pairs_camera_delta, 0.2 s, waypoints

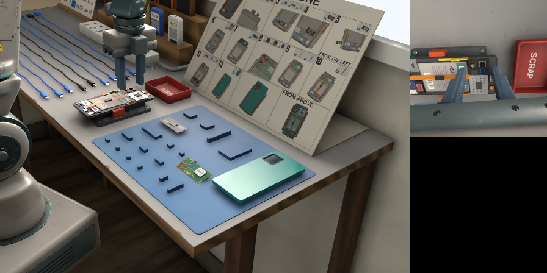R -168 -125 1108, -5 87 49, 75 -29 60, 39. Camera 509, 3 -86 -50

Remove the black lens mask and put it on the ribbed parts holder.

position x=-2 y=-1 z=+2 rotation rx=-0.1 ry=+2.6 rz=+1.5
